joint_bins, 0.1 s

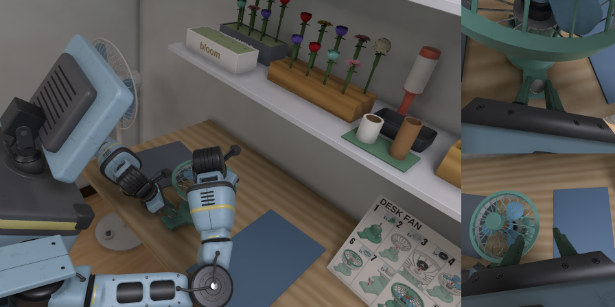R joints 108 27 -57 98 -119 92 36, 616 -97 228, 52 24 -82, 41 -91 0, 58. L joints 98 25 -81 119 -145 90 75, 514 30 59, 61 -14 -78, -23 -97 0, 27. Torso joints 381. Base. Camera 55 -749 967, 53 62 -58, 81 -57 14

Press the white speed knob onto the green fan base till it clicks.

124 138 130 134 127 129 132 135 127 128 127 127 127 127 128 0 128 128 128 128
